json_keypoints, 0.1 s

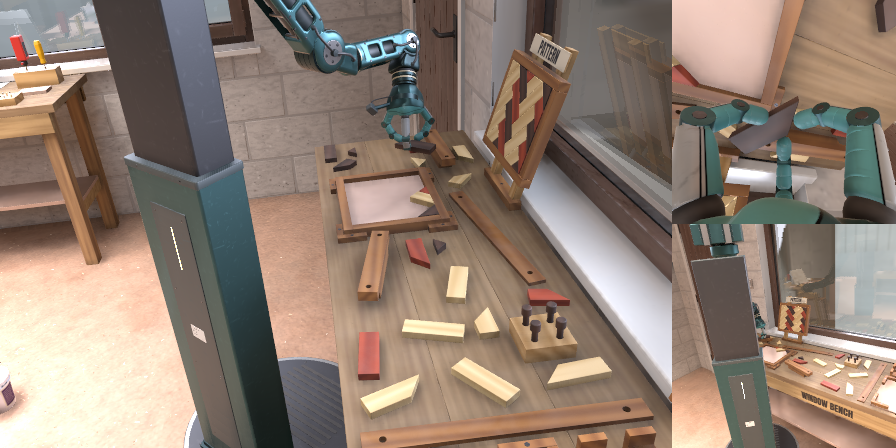R 476 -92 886, 7 2 -100, 83 55 7, 34, tips 0 -28 137, 18 11 135, -23 13 136. Base. Camera -709 -963 1479, 63 61 -48, 66 -75 -10
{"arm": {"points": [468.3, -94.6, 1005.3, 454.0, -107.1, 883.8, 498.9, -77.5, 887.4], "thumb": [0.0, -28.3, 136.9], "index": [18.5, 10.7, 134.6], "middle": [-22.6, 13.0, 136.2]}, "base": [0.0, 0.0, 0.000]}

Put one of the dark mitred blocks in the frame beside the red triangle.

{"arm": {"points": [458.5, -115.4, 997.0, 459.3, -121.9, 875.6, 496.8, -111.8, 881.7], "thumb": [0.0, -21.4, 132.9], "index": [17.4, 10.6, 134.0], "middle": [-17.5, 9.0, 133.2]}, "base": [0.2, 0.0, 0.000]}
